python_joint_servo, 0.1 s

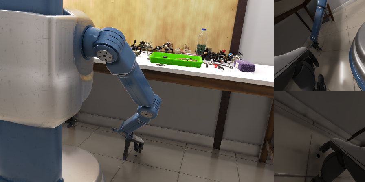R joints 41 21 -88 53 9 -46 98, 750 -212 38, -1 -1 -100, 93 -37 0, 136, tips 21 -15 175, 34 146 178, 9 149 178, -14 57 94, -30 55 85. L joints 1 54 -47 131 27 -52 12, 404 152 313, 0 1 -100, -64 77 1, 20, tips 24 -37 155, 24 -95 157, 9 -62 106, -14 -57 94, -30 -55 85. Torso joints 8. Camera -987 -666 1040, 93 24 -28, 27 -96 8
right.servo_j([0.718, 0.362, -1.538, 0.928, 0.151, -0.807, 1.713])
right.gripper.move(0.136)
right.move_thumb(0.021, -0.015, 0.175)
right.move_index(0.034, 0.146, 0.178)
right.move_middle(0.009, 0.149, 0.178)
right.move_ring(-0.014, 0.057, 0.094)
right.move_little(-0.030, 0.055, 0.085)
left.servo_j([0.023, 0.938, -0.821, 2.289, 0.475, -0.902, 0.201])
left.gripper.move(0.020)
left.move_thumb(0.024, -0.037, 0.155)
left.move_index(0.024, -0.095, 0.157)
left.move_middle(0.009, -0.062, 0.106)
left.move_ring(-0.014, -0.057, 0.094)
left.move_little(-0.030, -0.055, 0.085)
torso.move(0.008)

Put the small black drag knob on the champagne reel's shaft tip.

right.servo_j([0.713, 0.354, -1.536, 0.914, 0.143, -0.801, 1.718])
right.move_index(0.034, 0.148, 0.177)
right.move_middle(0.009, 0.150, 0.178)
left.move_thumb(0.023, -0.037, 0.155)
left.move_ring(-0.015, -0.057, 0.094)
